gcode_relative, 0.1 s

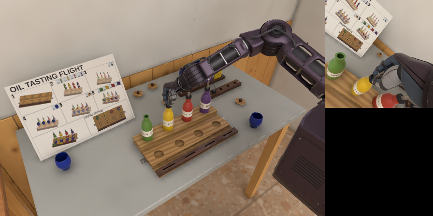R 546 106 176, 4 7 -100, 100 0 4, 5, tips 13 30 104, 20 48 105, 5 47 105, -8 34 52, -18 33 47. Base. Camera -26 515 766, 63 -41 -66, -55 -83 0

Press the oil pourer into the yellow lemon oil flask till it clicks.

G91 G1 X0.0 Y0.2 Z2.5 A0.0 B0.0 C0.0 S7.9
M100 (thumb) -0.1 -2.1 0.1
M100 (index) 0.3 1.7 0.0
M100 (middle) 0.0 1.9 0.0
M100 (little) -0.2 0.0 -1.1
